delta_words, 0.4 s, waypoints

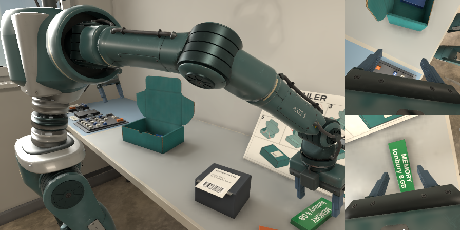R 353 374 471, 23 96 13, 53 -1 -85, 70. L -303 245 1117, 31 93 -21, -58 1 -82, 96. Base. Camera 422, -1 29 96, 100 2 0

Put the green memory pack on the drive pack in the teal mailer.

R left 1 down 27 tipaway 0 L right 0 B500500500
